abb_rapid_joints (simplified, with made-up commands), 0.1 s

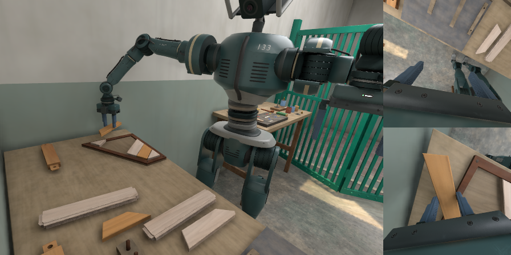R joints 1 99 -61 74 128 -41 118, 199 -674 79, -1 2 -100, -37 93 3, 44. L joints 91 85 -78 133 -80 100 -131, 304 328 335, 0 0 -100, 0 -100 0, 110. Torso joints 508. Base. Camera 840 240 487, -81 -48 -35, -54 84 9
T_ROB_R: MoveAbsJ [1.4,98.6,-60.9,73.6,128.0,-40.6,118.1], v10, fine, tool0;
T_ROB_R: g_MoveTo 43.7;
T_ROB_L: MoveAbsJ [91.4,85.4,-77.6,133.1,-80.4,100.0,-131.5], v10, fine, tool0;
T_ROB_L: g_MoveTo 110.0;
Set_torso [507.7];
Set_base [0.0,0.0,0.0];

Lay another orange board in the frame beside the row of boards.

T_ROB_R: MoveAbsJ [2.7,99.3,-61.6,76.2,126.1,-40.9,104.6], v150, fine, tool0;
T_ROB_R: g_MoveTo 35.9;
Set_base [-0.1,-0.2,0.0];
